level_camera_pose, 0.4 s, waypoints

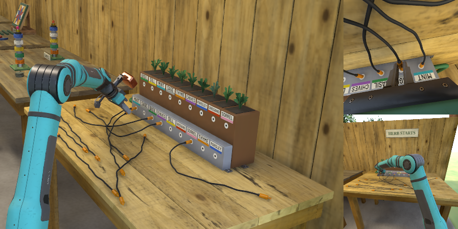R -178 664 1958, 52 76 39, -60 0 80, 12. Base. Camera 1547, 2 32 95, 100 -5 0
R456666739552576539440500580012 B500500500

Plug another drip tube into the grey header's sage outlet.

R465669744555576535446500584000
